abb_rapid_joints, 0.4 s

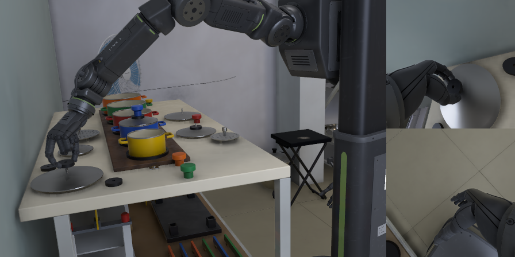R joints 7 23 -59 26 132 -11 28, 276 -276 442, 27 72 -64, 10 -68 -73, 81, tips 13 -10 103, 18 89 104, 3 90 105, -11 90 102, -24 88 86. L joints 30 110 -88 71 83 -37 93, 127 813 902, 0 0 -100, 33 -94 0, 33, tips 13 -15 104, 20 -61 105, 5 -61 105, -9 -36 47, -18 -35 43. Torso joints 728. Base. Camera -790 994 1177, 84 -49 -24, -52 -85 -6
T_ROB_R: MoveAbsJ [7.0,23.1,-58.9,25.8,131.7,-11.2,28.1], vmax, fine, tool0;
T_ROB_R: g_MoveTo 80.6;
T_ROB_R: Set_thumb [12.5,-10.4,103.3];
T_ROB_R: Set_index [17.7,89.0,104.3];
T_ROB_R: Set_middle [3.3,89.7,105.3];
T_ROB_R: Set_ring [-10.5,89.9,102.2];
T_ROB_R: Set_little [-23.7,87.9,85.7];
T_ROB_L: MoveAbsJ [30.2,109.7,-87.8,70.6,82.5,-37.2,93.2], vmax, fine, tool0;
T_ROB_L: g_MoveTo 32.8;
T_ROB_L: Set_thumb [13.0,-15.4,104.2];
T_ROB_L: Set_index [20.2,-60.9,104.9];
T_ROB_L: Set_middle [4.8,-60.8,105.3];
T_ROB_L: Set_ring [-8.5,-35.8,46.8];
T_ROB_L: Set_little [-18.4,-35.5,42.9];
Set_torso [727.7];
Set_base [0.0,0.0,0.0];

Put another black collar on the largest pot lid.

T_ROB_R: Set_index [17.8,89.0,104.3];
T_ROB_R: Set_ring [-10.6,89.9,102.2];
T_ROB_L: MoveAbsJ [30.0,108.0,-88.9,69.3,82.3,-36.3,94.1], vmax, fine, tool0;
T_ROB_L: g_MoveTo 17.8;
T_ROB_L: Set_thumb [13.1,-25.7,102.5];
T_ROB_L: Set_index [19.8,-57.7,104.2];
T_ROB_L: Set_middle [4.8,-53.9,103.3];
T_ROB_L: Set_ring [-8.9,-35.2,47.2];
T_ROB_L: Set_little [-18.1,-35.5,43.0];
Set_base [0.1,0.0,0.0];
